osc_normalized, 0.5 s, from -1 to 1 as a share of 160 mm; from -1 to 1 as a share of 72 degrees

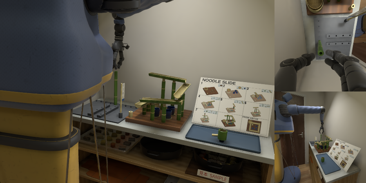R 867 33 1095, -2 7 -100, -96 29 4, 30, tips 0 -27 177, 15 26 178, -15 26 178. Base. Camera -751 -500 1341, 94 22 -24, 23 -97 3

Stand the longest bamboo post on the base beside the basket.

[0.006, 0.007, -0.277, 0.000, 0.000, 0.000, 0.60, 0.000, 0.000, 0.000, 0.000, 0.000, 0.000, 0.000, 0.000, 0.000, 0.000, 0.000, 0.000]
